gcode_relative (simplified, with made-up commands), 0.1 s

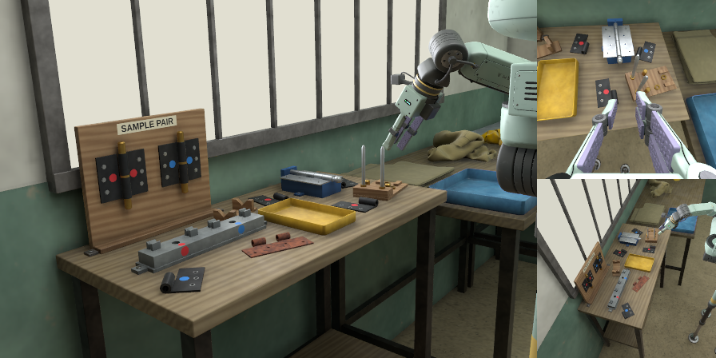R 615 -37 165, 56 6 -83, 17 -99 5, 30. Base. Camera -300 841 390, 84 -49 -24, -51 -86 -4

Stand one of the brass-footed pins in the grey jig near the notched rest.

G91 G1 X10.6 Y-8.0 Z-5.8 A0.7 B-1.0 C-0.5 S29.6
